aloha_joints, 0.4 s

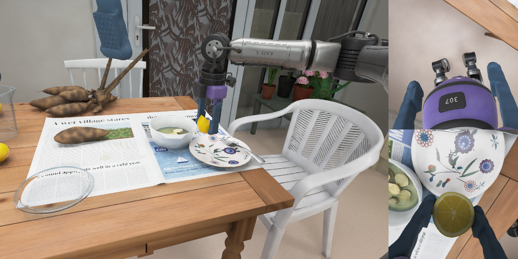R joints 43 83 -46 97 -96 88 -41, 416 -539 121, 0 0 -100, -79 61 0, 53. L joints 113 1 -78 86 113 -103 90, 372 -62 377, 0 0 -100, 0 -100 0, 100. Torso joints 176. Camera 212 70 414, 33 -83 -44, -91 -41 9
[1.969, 0.024, -1.360, 1.505, 1.966, -1.799, 1.570, 1.00, 0.747, 1.443, -0.795, 1.687, -1.668, 1.535, -0.711, 0.53, 0.176]

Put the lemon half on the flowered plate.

[1.969, 0.024, -1.360, 1.506, 1.965, -1.799, 1.570, 1.00, 0.624, 1.587, -0.864, 1.646, -1.575, 1.331, -0.852, 0.51, 0.177]
